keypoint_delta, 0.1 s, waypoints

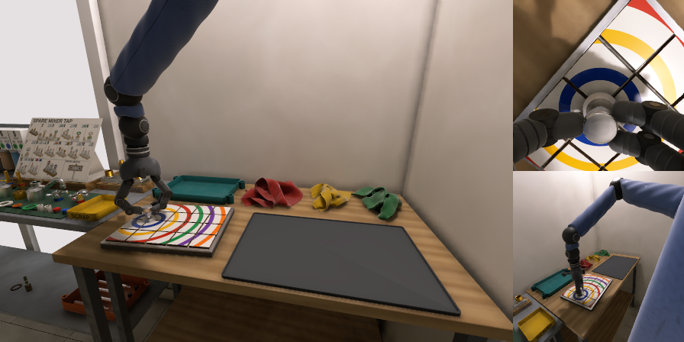R -344 335 675, -1 100 -1, 86 1 52, 21, tips 0 -23 159, 15 21 160, -15 20 160. Base. Camera 390, 0 29 96, 100 1 0

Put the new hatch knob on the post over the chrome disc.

R500504500513500507487500492t500504498i500496499m500496498 B500501500
